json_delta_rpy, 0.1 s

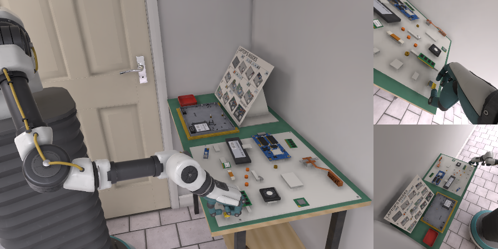R 422 -547 16, 5 -1 -100, 94 -33 5, 13, tips 18 27 106, 17 67 107, 6 43 75, -10 41 66, -21 39 59. Base. Camera 43 -1067 642, 41 79 -46, 87 -49 -7

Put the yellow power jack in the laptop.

{"arm": {"position": {"x": -0.4, "y": 0.3, "z": -3.7}}}
